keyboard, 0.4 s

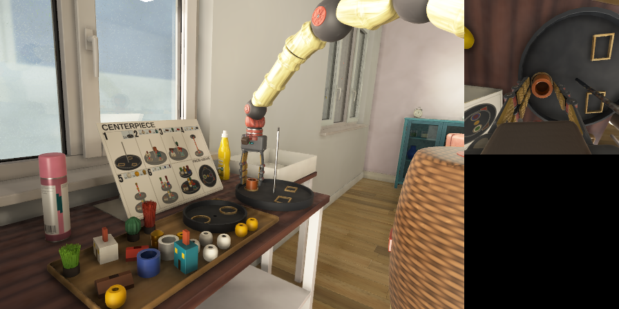R 91 306 1083, 0 100 -1, 90 0 -43, 55. Base. Camera 361, 1 19 98, 100 -4 0

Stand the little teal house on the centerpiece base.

> a2 r48 s8 q1 x15
